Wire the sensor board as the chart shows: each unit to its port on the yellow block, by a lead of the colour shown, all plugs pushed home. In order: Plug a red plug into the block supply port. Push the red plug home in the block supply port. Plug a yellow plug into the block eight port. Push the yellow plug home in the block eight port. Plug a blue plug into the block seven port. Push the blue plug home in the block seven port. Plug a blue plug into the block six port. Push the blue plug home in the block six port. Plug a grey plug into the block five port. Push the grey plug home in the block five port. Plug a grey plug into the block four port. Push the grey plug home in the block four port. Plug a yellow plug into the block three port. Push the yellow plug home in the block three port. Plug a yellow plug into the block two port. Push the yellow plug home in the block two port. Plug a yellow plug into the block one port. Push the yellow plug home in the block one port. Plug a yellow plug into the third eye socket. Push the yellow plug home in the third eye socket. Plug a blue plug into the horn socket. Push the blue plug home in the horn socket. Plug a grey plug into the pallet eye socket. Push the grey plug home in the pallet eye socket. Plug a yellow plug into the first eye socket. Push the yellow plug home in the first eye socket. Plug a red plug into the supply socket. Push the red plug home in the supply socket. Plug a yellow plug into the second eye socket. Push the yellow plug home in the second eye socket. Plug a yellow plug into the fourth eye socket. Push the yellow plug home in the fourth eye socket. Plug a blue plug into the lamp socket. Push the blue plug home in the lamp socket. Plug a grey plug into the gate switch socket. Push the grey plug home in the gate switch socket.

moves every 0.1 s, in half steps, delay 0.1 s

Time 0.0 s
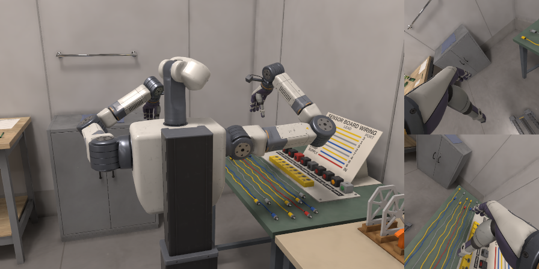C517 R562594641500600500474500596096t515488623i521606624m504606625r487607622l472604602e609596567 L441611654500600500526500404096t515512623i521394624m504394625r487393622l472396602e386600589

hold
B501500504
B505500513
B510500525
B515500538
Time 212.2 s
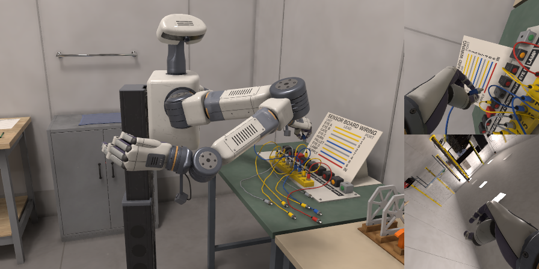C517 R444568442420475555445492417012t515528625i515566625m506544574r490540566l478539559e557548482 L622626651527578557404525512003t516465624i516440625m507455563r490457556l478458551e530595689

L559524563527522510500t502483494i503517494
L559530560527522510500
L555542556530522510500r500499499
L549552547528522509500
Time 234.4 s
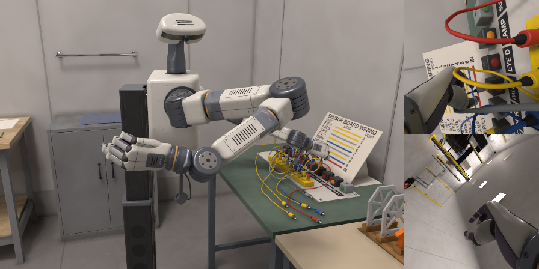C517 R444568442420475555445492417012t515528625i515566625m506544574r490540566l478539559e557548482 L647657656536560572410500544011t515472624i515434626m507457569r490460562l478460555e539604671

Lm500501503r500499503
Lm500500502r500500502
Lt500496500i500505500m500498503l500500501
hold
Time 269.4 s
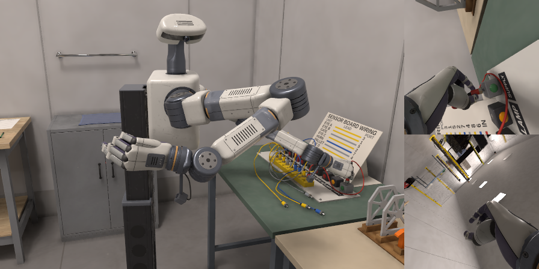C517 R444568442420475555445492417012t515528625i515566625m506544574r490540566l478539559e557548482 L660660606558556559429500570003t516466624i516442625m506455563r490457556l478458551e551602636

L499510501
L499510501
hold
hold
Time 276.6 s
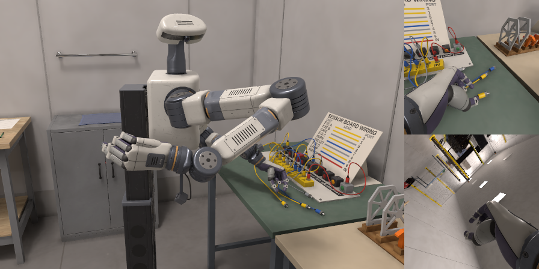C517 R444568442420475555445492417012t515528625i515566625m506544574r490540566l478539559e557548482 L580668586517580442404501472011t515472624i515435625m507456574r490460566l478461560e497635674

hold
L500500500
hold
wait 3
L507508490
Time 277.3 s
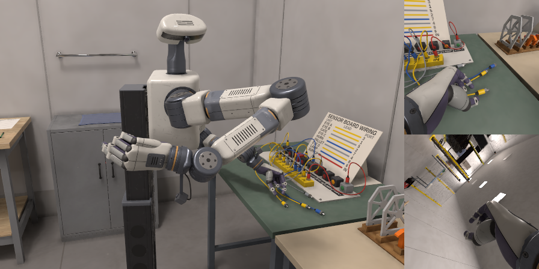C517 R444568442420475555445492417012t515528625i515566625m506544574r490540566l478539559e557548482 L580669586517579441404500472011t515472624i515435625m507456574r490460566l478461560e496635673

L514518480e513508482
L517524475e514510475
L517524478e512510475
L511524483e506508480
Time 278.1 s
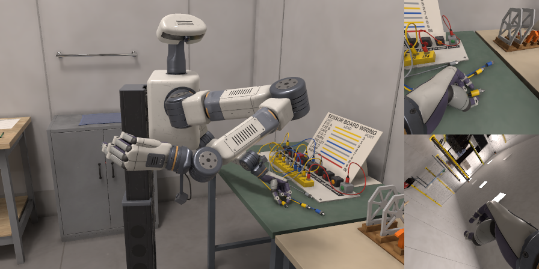C517 R444568442420475555445492417012t515528625i515566625m506544574r490540566l478539559e557548482 L584677580517579441404500472011t515472624i515435625m507456574r490460566l478461560e499638666

Le497500500
hold
hold
Lt499496500i500504500
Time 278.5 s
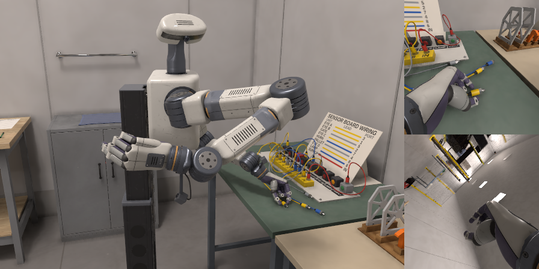C517 R444568442420475555445492417012t515528625i515566625m506544574r490540566l478539559e557548482 L584677580517579441404500472011t516472624i515435625m507456574r490460566l478461560e499638666

L500504500
Li501505500
Lt499495500i500505500
Li500505500
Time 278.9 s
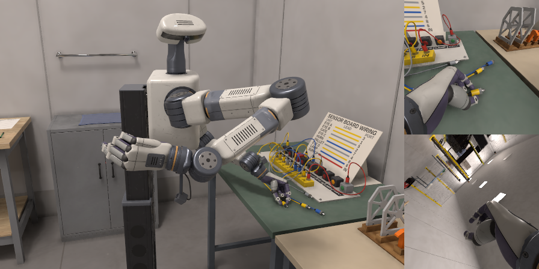C517 R444568442420475555445492417012t515528625i515566625m506544574r490540566l478539559e557548482 L584677580517579441404500472006t516469624i516439625m507456574r490460566l478461560e499638666

Lt499495500
L500506500500500500500t499494498i501506498m500500499l501500499
Lt500487495i502513495m500500497r500499498l501500497
Lt501482493i503518493r500500497
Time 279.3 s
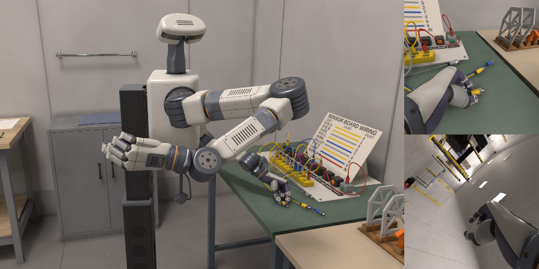C517 R444568442420475555445492417012t515528625i515566625m506544574r490540566l478539559e557548482 L584677580517579441404500472004t516467625i516441626m507456574r490460565l479461559e499638666

Li503516493m500500497r500500497l501500497
Lt500482494i503517494m500500497r500500497l501499497
L500500500m500500497r500500497
L503488503m500500497r500500497l500500498
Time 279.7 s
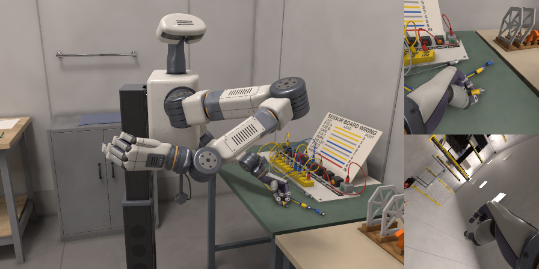C517 R444568442420475555445492417012t515528625i515566625m506544574r490540566l478539559e557548482 L584677580517579441404500472002t516466624i516442625m507456570r490460561l479460555e499638666

L507470504i503517493m500500497r500500497l500500498
L510444504507502499500t501487496i502512496m500500497l500500498
L510428507516504499500t501492498i501507498m500500497r500499498l500499498e542478515
L514410511521508499500t502491497i501508497m500500497e558468519
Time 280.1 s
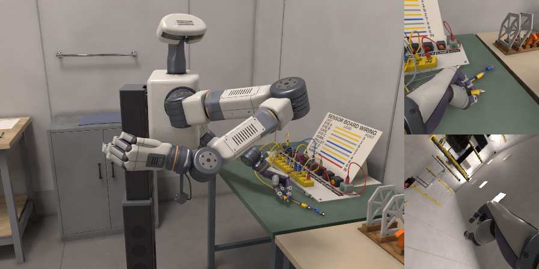C517 R444568442420475555445492417012t515528625i515566625m506544574r490540566l478539559e557548482 L585669581517581443404501473003t515466624i516442626m507456566r490460558l479460553e501637667

L518400519525510497500t502489497i501510496l500499499e565460518
L521396533530512496500t502487496i502512496m500499498r499499499l500499499e565452523
L518406550531512497500t501485495i502514495e555446533
L516420571531512497500t502483494i503515494r500499499e538440547
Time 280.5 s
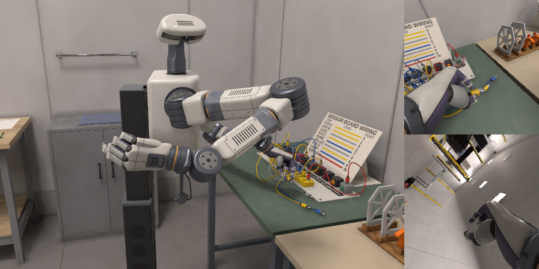C517 R444568442420475555445492417012t515528625i515566625m506544574r490540566l478539559e557548482 L589649587516590459402508481003t516466624i516441625m507455563r490459557l478459551e514629671

L513436588528512497500t502482494i503517493r500499499e518438558
L510456599528512497500t502485495i502514495e499442565
L510470605530510496500t502490497i501509497r500499499e488442568
L509478606530510496500t501492498i501507498
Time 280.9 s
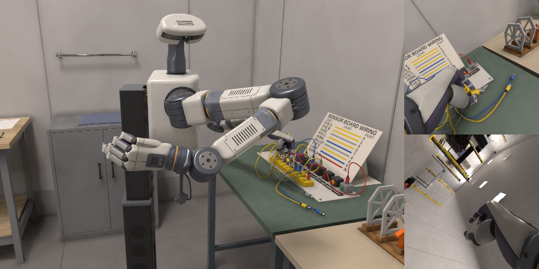C517 R444568442420475555445492417012t515528625i515566625m506544574r490540566l478539559e557548482 L592637607515596478401514491003t516466624i516442625m507455563r490458556l478459551e518616683

L508480605530512499500
L506482606530512499500
L508482608530510496500r499500500
L508482608530510496500
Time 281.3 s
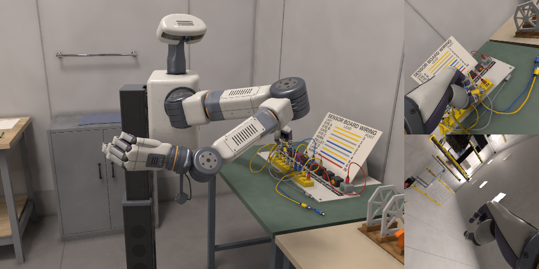C517 R444568442420475555445492417012t515528625i515566625m506544574r490540566l478539559e557548482 L593633631516599499401516503004t516467624i516441625m507455563r490457556l478459551e513604697

L508482608530510496500
L508482608530512496500
L508482608528512497500e457444536
L508482608530510499500e459446532
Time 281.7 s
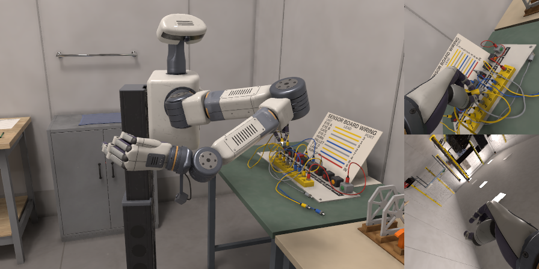C517 R444568442420475555445492417012t515528625i515566625m506544574r490540566l478539559e557548482 L595629654520596519403518515004t516467624i516441625m507455563r489458556l478459551e503594706

L509484609531510497500
L516488605530510496500t501491497i501509497
L523492606530510496500
L534498604530512496500t501489497i502511497
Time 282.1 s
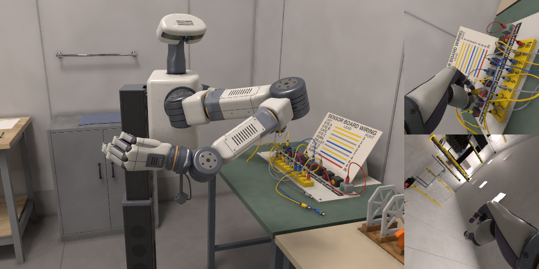C517 R444568442420475555445492417012t515528625i515566625m506544574r490540566l478539559e557548482 L598626678524589538405515526004t516467624i516441625m507455563r489458556l478459551e495584712

L544504599530512496500t501487496i502512496r500499500
L556510594530510496500t501485495i502514495
L564514588530510496500t502484495i503516494
L571522581530512496500t502482494i503517493
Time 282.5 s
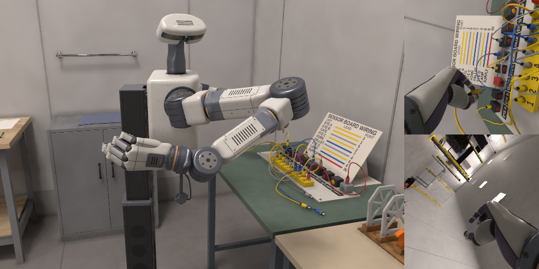C517 R444568442420475555445492417012t515528625i515566625m506544574r490540566l478539559e557548482 L609626700530579554407510536003t516466624i516442625m507455563r490457556l478459551e495583712

L571530576530512496500
L567544568530510496500
L559552557528510495500
L542560537524510496500
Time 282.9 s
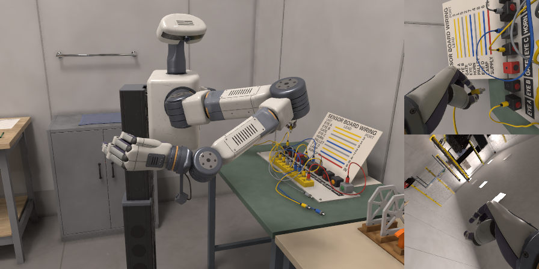C517 R444568442420475555445492417012t515528625i515566625m506544574r490540566l478539559e557548482 L623633716536565567411504545003t517466624i516442625m507455563r490457556l478459551e503588708

L527558521518508496500
L513546507511504497500
L504532501t501485495i503514495
L501516499t500490497i501509497
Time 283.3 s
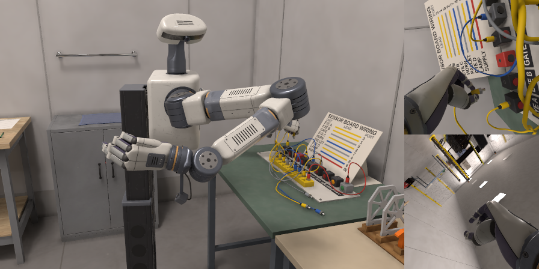C517 R444568442420475555445492417012t515528625i515566625m506544574r490540566l478539559e557548482 L629643721541556572413500549003t517466624i516442625m507455563r490457556l478459551e509595703

L501506499t500492498i501507498
hold
hold
hold
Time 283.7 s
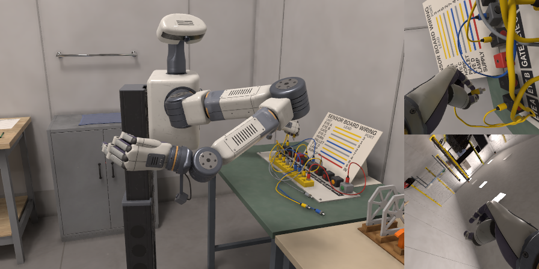C517 R444568442420475555445492417012t515528625i515566625m506544574r490540566l478539559e557548482 L629645721541556572413500549004t516467624i516441626m507455563r490457556l478459551e509596703

hold
hold
hold
hold
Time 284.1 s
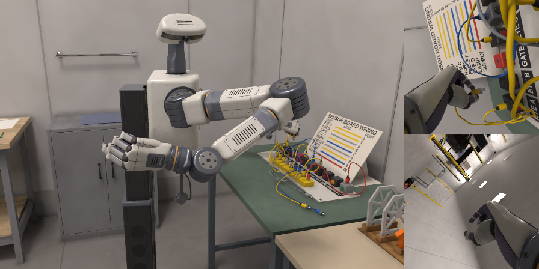C517 R444568442420475555445492417012t515528625i515566625m506544574r490540566l478539559e557548482 L629645721541556572413500549004t516467625i516441626m507455563r490457556l478459551e509596703

hold
L500512500
L500526500503500500500
L501538499
L503542497
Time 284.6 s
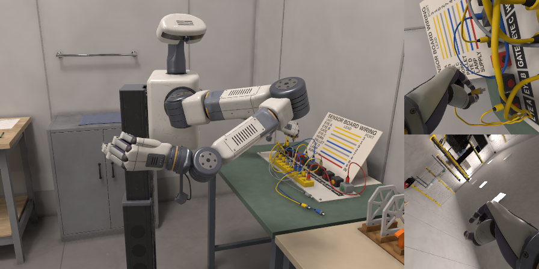C517 R444568442420475555445492417012t515528625i515566625m506544574r490540566l478539559e557548482 L629649721541555573413499549004t516467625i516441626m507455563r490457556l478459551e510598702

L501540501501500499500
L500536500
L500528500
L499522499
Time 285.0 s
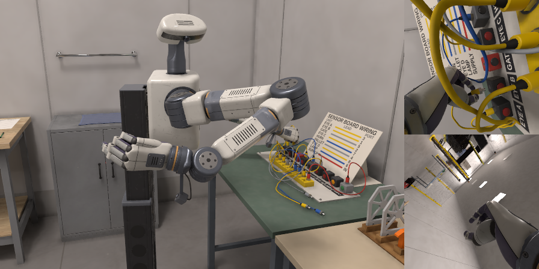C517 R444568442420475555445492417012t515528625i515566625m506544574r490540566l478539559e557548482 L629657721541555573413500549004t516466625i516441626m507455563r490457556l478459551e511604698

L500514500t499491497i501509497
L500512500
L501510499
L500508500
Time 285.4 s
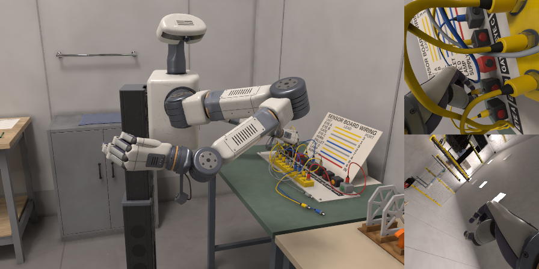C517 R444568442420475555445492417012t515528625i515566625m506544574r490540566l478539559e557548482 L629660721541555573413500549003t515466624i516441626m507455563r490457556l478459551e511605697

hold
Lt502490498i502510497
Lt502489497i502512496
Lt502487496i502514495
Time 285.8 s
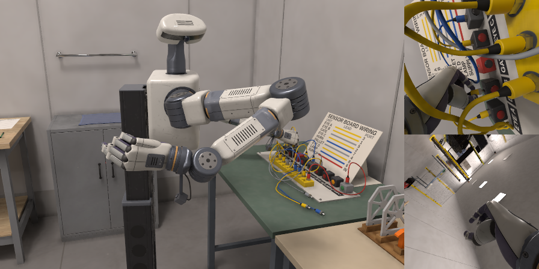C517 R444568442420475555445492417012t515528625i515566625m506544574r490540566l478539559e557548482 L629660720541554573413500549003t514466624i516441626m507455563r490457556l478459551e511606696

Lt502485495i502515494
Lt503484495i503517494
Lt503482494i503519493
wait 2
L499498501e500490506
L499494501
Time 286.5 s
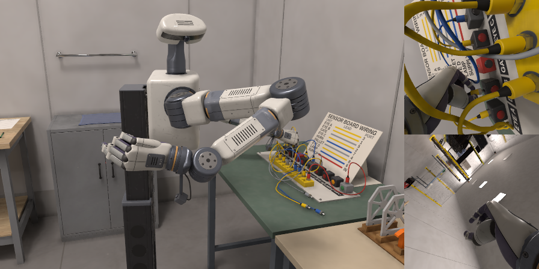C517 R444568442420475555445492417012t515528625i515566625m506544574r490540566l478539559e557548482 L629660720541554573413500549002t514466624i516442626m507455563r490457556l478459551e511606696

L501490501t502484495i503516494
L501488499t502489497i502511497
L500490500t501491497i501509497
hold
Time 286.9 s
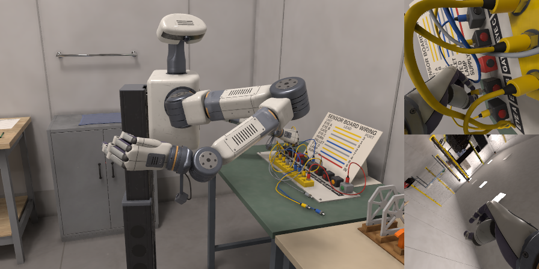C517 R444568442420475555445492417012t515528625i515566625m506544574r490540566l478539559e557548482 L629659721541555573413500549003t514466624i516441626m507455563r490457556l478459551e511604698

hold
hold
hold
L501502499499500499500
L501506499499500496500
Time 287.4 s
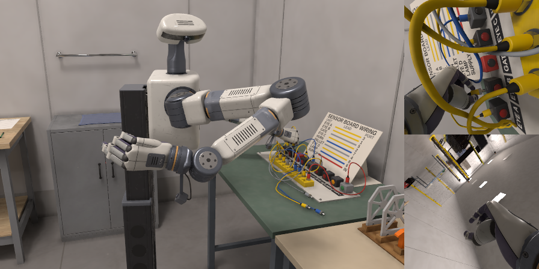C517 R444568442420475555445492417012t515528625i515566625m506544574r490540566l478539559e557548482 L629658721541555573413500549003t515466624i516441626m507455563r490457556l478459551e511603698

L501508499499500496500
L501508499497500497500
L500508497
L500506497
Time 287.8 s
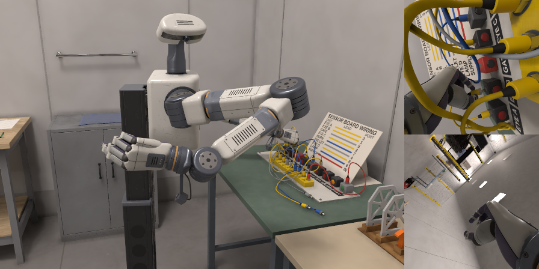C517 R444568442420475555445492417012t515528625i515566625m506544574r490540566l478539559e557548482 L630659720542555572413503549003t515466624i516441626m507455563r490457556l478459551e511605697

L500506500
L500506500
hold
hold
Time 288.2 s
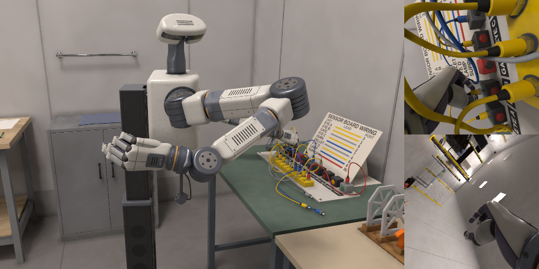C517 R444568442420475555445492417012t515528625i515566625m506544574r490540566l478539559e557548482 L630660720543555572413503549003t514466624i516441626m507455563r490457556l478459551e511606696

Lt502489497i502512496
Lt502487496i502514495
Lt502485496i502515495
L500502503t503483495i503517494
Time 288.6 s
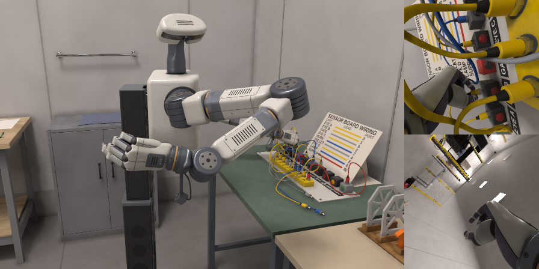C517 R444568442420475555445492417012t515528625i515566625m506544574r490540566l478539559e557548482 L630661720543555572413503549003t514466624i516441626m507455563r490457556l478459551e511606696

Lt503482494i503518493
Lt503481493i504519492
hold
L500506503
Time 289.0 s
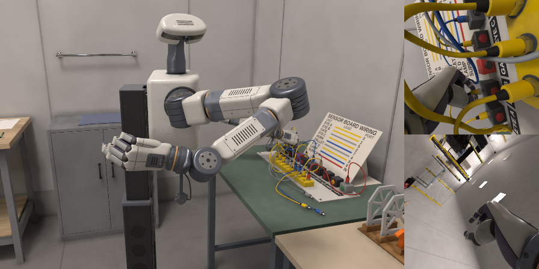C517 R444568442420475555445492417012t515528625i515566625m506544574r490540566l478539559e557548482 L630661720543555572413503549002t514465624i518441626m507455563r490457556l478459551e511606696

L499508501
L497510503
L497512503
L499510504500500500500
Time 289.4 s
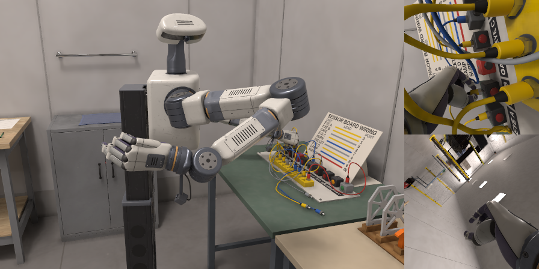C517 R444568441420475555445493417012t515528625i515566625m506544574r490540566l478539559e557548482 L630661720543555572413503549001t513464624i519442626m507455563r490457556l478459551e511607696

hold
L499508504
hold
Lt504483494i500519493
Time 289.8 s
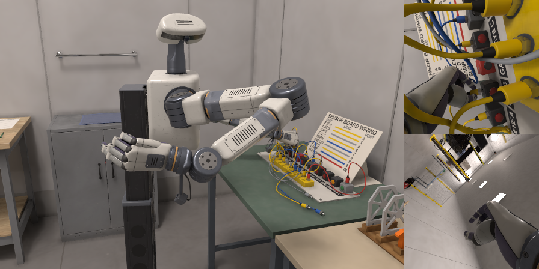C517 R444568442420475555445493417012t515528625i515566625m506544574r490540566l478539559e557548482 L630661720543554572413504549001t513464624i519442626m507455563r490457556l478459551e511607696

L497506503t503488496i499514495m500501503r500501502l500500501
L499502504t503499499i498503498m500501506r500501503l501502505
L499494507t503506500i498495499m500502508r500502508
L500484506t502506501i498493500m500500504r500502507l501502507
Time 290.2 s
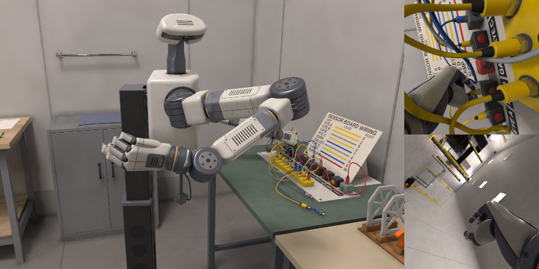C517 R444568442420475555445492417012t515528625i515566625m506544574r490540566l478539559e557548482 L629661720543555572413503549003t513466624i517441625m507456567r490458559l479460554e511607696

L500476503t501506500i498493500m500501504
L499476501t500503500i499497500m499501503r500500502l500500503
Lt500501500m499500503r500500502
L501494501t500499500i500501500r500500501
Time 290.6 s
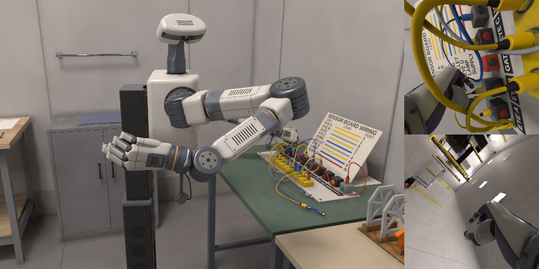C517 R444568442420475555445492417012t515528625i515566625m506544574r490540566l478539559e557548482 L629657721543555572413503549011t515472624i515435625m506458573r490460565l479461559e510604698

L501500501m500499501
hold
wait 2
L500500503t500496500i500504500
L500500506
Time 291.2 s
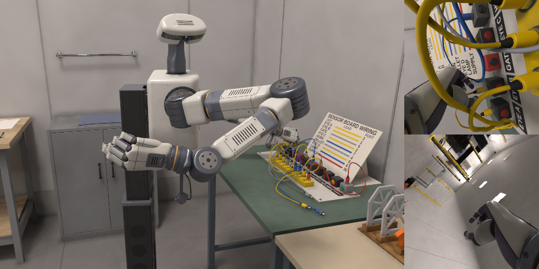C517 R444568442420475555445492417012t515528625i515566625m506544574r490540566l478539559e557548482 L629657721543555572413503549010t515471624i515435625m506457574r490460566l479461560e510604698

Lt500496500i500504500
Lt500496500i501505500
L500504497
L500508494t500497500i501505500
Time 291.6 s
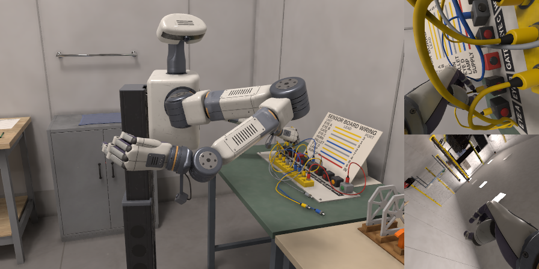C517 R444568442420475555445492417012t515528625i515566625m506544574r490540566l478539559e557548482 L629657722543555572413503549003t515466624i516440625m506456574r490460566l479461560e510604698

L500510494t500496500i500505500
L500512497t500498500i500499500
L499516499t501495498i501507497r500500499l500500499
L497520500t502489496i502513495m500500497r500500497l501500497
